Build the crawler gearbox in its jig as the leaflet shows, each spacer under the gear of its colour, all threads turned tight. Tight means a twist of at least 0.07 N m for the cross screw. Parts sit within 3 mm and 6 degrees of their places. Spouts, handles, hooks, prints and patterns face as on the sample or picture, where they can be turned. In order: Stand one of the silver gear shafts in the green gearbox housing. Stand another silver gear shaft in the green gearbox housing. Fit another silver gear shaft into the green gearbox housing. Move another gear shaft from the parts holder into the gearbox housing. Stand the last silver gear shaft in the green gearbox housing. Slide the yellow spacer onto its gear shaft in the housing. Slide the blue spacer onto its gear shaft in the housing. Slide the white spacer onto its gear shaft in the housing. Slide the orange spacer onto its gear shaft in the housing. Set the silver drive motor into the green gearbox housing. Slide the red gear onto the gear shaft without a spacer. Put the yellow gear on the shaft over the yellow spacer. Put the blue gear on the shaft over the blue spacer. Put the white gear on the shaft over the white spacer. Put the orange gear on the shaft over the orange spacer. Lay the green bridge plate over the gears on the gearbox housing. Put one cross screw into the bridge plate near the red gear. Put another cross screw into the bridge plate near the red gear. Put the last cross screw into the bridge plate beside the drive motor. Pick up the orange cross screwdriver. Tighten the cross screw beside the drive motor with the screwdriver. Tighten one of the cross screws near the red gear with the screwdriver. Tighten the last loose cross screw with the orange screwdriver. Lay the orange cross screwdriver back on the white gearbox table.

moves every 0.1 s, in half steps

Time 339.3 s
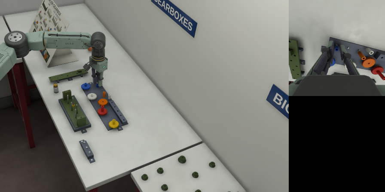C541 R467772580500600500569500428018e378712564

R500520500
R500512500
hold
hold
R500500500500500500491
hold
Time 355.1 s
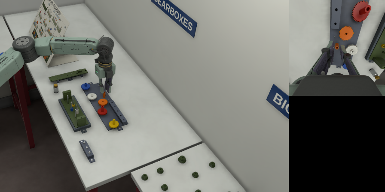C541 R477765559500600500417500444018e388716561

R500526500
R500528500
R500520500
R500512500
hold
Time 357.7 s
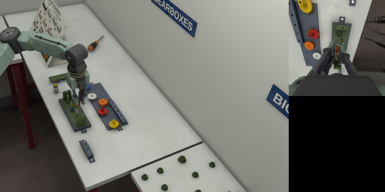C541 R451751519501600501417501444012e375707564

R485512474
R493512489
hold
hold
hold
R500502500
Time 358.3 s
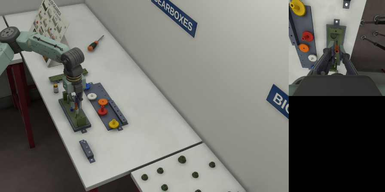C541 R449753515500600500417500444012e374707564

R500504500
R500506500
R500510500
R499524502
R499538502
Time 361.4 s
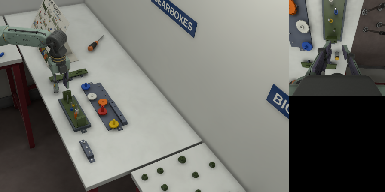C541 R425755551500600500417500444033e338711567

R450526578
R457528568
R468526548
R480522530
R491514514
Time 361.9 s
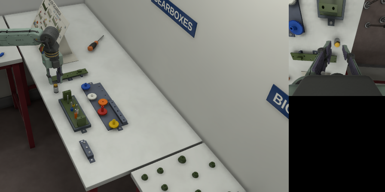C541 R415762566500600500417500445033e326718566

hold
R500502500
hold
hold
R498508499
R500520497
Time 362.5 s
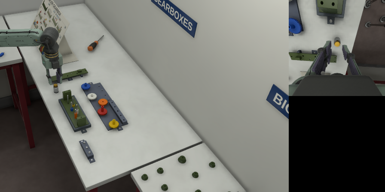C541 R415763567500600500417500444033e326718566

R501532498e497510500
R500538500
R497532500
R500520500
R501510498
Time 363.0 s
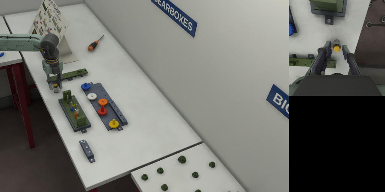C541 R415771567500600500417500444033e325722566

hold
R500500500
R499498502500500500479
hold
R500500500
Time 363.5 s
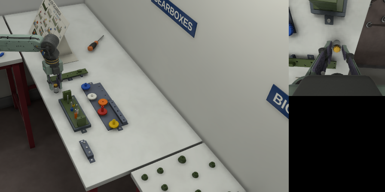C541 R415771567500600500417500444027e325722566

hold
hold
hold
hold
hold
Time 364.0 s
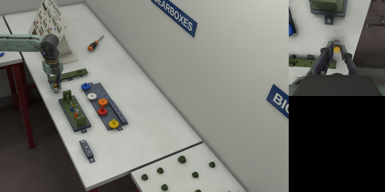C541 R415771567500600500417500444022e325722566

R500498500
R500486500
R503470497
R513448485500498500500
R523432469e527454502
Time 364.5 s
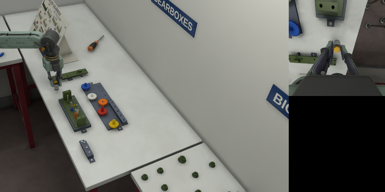C541 R416763565500600500417500444022e326719566

R537434450500496500500e543444502
R548444433500494500500e549426497
R555456424500492500500e559430495
R557462422500492500500e566448495
R557470422498492499500e571466496
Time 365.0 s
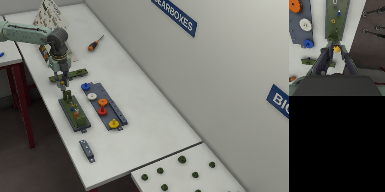C541 R430750546500600501421500439022e340703566

R559474419498492499500e578476497
R561480418498492499500e583488497
R561486418500492500500e587488492
R559492419500492500500e585482485
R559502419498494499500e582482480
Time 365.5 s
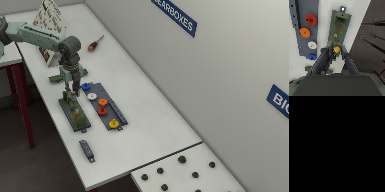C541 R446746524499600501426500433022e363697563

R553524430498494499500
R543546442498494499500
R527566465
R507570488e513528506
R500554500e499520507
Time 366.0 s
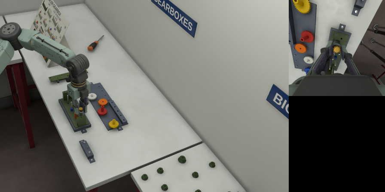C541 R453760514500600500428500431022e377701561

R499534502
R499514502
hold
R500500500
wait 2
R500502500
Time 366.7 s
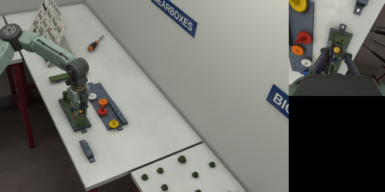C541 R453764514500600500428500431022e377702562

R502504501
R502506501
R500508500
R500512500
R500516500
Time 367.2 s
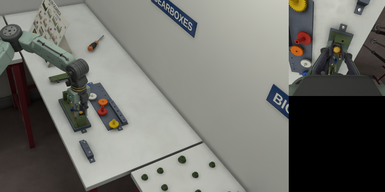C541 R453765514500600500428500431022e377703562

R500522500
R500526500
R500526500
R500528500
R500530500
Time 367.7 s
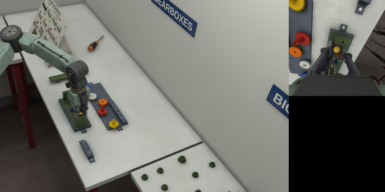C541 R453767514501600500428501431022e377705563

hold
hold
R500532500
R500534500
R500536500
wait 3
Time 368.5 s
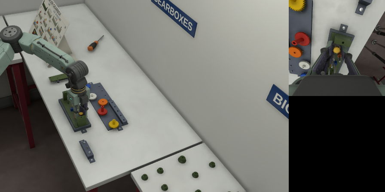C541 R453767514501600500428501431022e377705563

R500516500
R500504500500500503510e503492497
R500502500500500503506
hold
hold
R499498502
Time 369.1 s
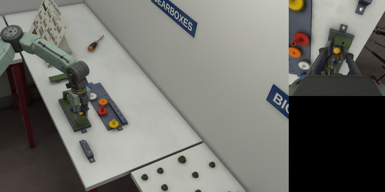C541 R454768514500600500428500431028e377704562

R500492500
R500482500
R500470500
R500464500
R500468500
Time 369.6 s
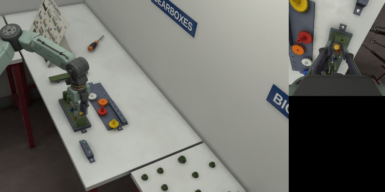C541 R453762514500600500428500431028e377702562

R499480502500500500472
hold
hold
hold
R500504500
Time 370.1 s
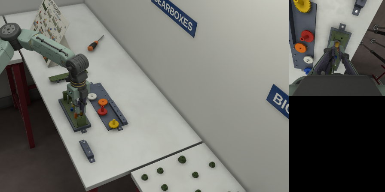C541 R453759514500600500428500431005e376701562

R500508500
R500514500e500498500
R500516500
R500516500
R500522500
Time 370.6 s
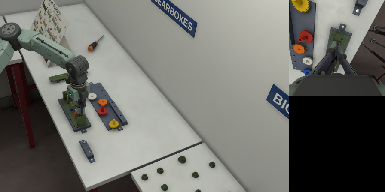C541 R453761514500600500428500431000e376701562

R500528500
R500534500
R500540500
hold
hold
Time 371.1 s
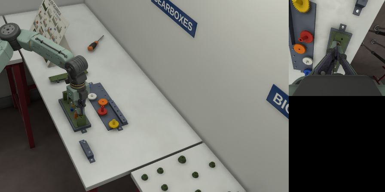C541 R453761514502600500428501431000e376702562

R500518500
R502494501
R502480501
R507470504500500500518e504482493
R532478518500498500500e517484488
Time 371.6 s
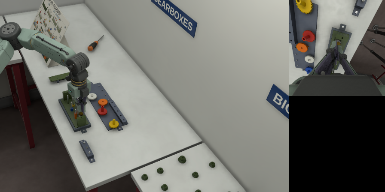C541 R455757515500600500428500431002e377700561

R560490537500494500500
R578502547500492500500
R580510548501492498500
R572516542501492498500e548512483
R560518534501494498500e542510483
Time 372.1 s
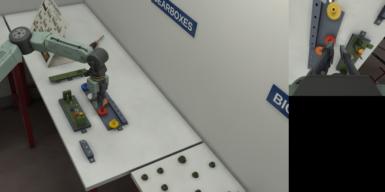C541 R474759527500600500433499426018e388703558

R542518525501496498500e527510489
R524516515
hold
hold
R500502500
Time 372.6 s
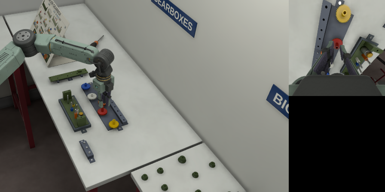C541 R478761529500600500434500425018e392705556

hold
hold
hold
R500512500
R501526498
